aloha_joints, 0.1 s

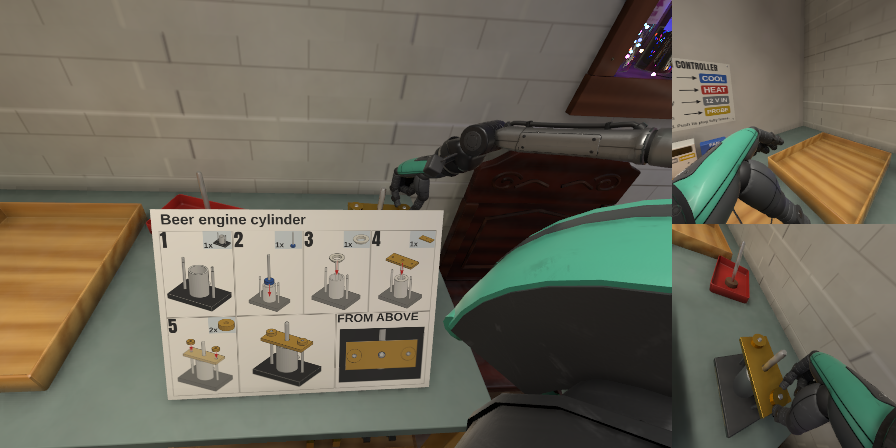R joints 61 107 -76 102 100 -33 -7, 404 -546 142, -1 0 -100, 100 0 -1, 11, tips 13 29 124, 16 66 126, 6 44 69, -10 41 63, -22 41 56. L joints -9 10 12 137 20 -50 36, 485 249 204, 61 -41 -67, -78 -48 -41, 96, tips 15 12 123, 21 -106 124, 4 -106 125, -13 -107 122, -28 -104 102. Torso joints 272. Base. Head -41 37. Camera 107 -57 555, 54 -53 -66, -65 -75 6
[-0.163, 0.171, 0.213, 2.386, 0.344, -0.874, 0.623, 1.00, 0.015, 0.012, 0.123, 0.021, -0.106, 0.124, 0.004, -0.106, 0.125, -0.013, -0.107, 0.122, -0.028, -0.104, 0.102, 1.065, 1.860, -1.322, 1.783, 1.744, -0.582, -0.119, 0.12, 0.013, 0.029, 0.124, 0.016, 0.066, 0.126, 0.006, 0.044, 0.069, -0.010, 0.041, 0.063, -0.022, 0.041, 0.056, 0.272, 0.000, 0.000, 0.000, -0.717, 0.644]

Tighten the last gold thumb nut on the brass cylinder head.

[-0.163, 0.171, 0.213, 2.385, 0.344, -0.874, 0.623, 1.00, 0.015, 0.012, 0.123, 0.021, -0.106, 0.124, 0.004, -0.106, 0.125, -0.013, -0.107, 0.122, -0.028, -0.104, 0.102, 1.065, 1.860, -1.320, 1.784, 1.741, -0.584, -0.115, 0.18, 0.015, 0.025, 0.124, 0.015, 0.071, 0.126, 0.006, 0.044, 0.068, -0.010, 0.041, 0.063, -0.022, 0.041, 0.056, 0.272, 0.000, 0.000, 0.000, -0.717, 0.644]
